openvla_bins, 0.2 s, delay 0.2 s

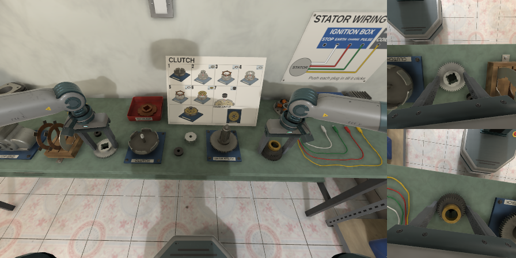R 326 88 695, 0 64 77, -100 -2 1, 89. L -372 70 697, 0 64 76, -99 9 -8, 74. Base. Head 0 50. Camera 1364, 0 -64 -77

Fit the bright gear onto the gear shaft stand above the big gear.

128 128 128 128 128 128 156 128 128 128 129 128 128 68 128 128 128 128 128
